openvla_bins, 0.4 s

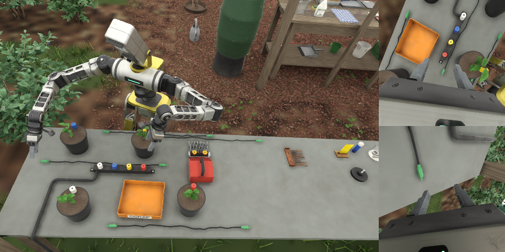R -839 148 1341, -21 94 25, 29 30 -91, 61. L -197 85 1223, -42 69 59, -25 -72 65, 61. Base. Camera 1295, 9 -64 -76

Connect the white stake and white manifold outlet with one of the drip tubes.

133 132 137 169 136 155 84 138 163 192 137 171 117 84 128 128 128
